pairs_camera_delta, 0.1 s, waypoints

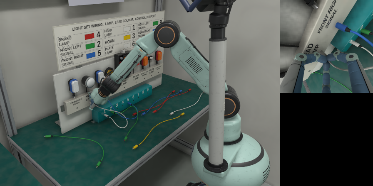R -258 59 1304, -50 41 76, 53 84 -11, 2, tips 0 -6 129, 9 4 134, -10 5 133. Base. Camera 774, 2 -90 -44

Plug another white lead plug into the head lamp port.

position x=-3 y=-2 z=+3 rotation rx=-0.7 ry=+0.0 rz=-0.3 grip=-2 thumb thumb_x=+0 thumb_y=+0 thumb_z=+0 index index_x=-12 index_y=-6 index_z=-9 middle middle_x=+11 middle_y=-6 middle_z=-7 | base forward=+0 left=+0 turn_left=+0.1
